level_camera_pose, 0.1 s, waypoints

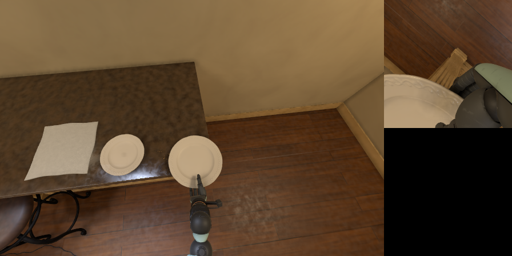R 35 807 151, -12 21 97, 13 97 -19, 23, tips 15 29 124, 22 67 125, 5 67 125, -13 67 121, -32 66 110. Base. Head 9 62. Camera 979, 0 88 47, 100 0 0
R509702288488521597513597481023t500500500i500500500m500500500r500500500l500500500 B500500500 E500500

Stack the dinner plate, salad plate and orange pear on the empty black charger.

R509702288488521597513597481005t502517494i500492498m500495498r500499500 E501500
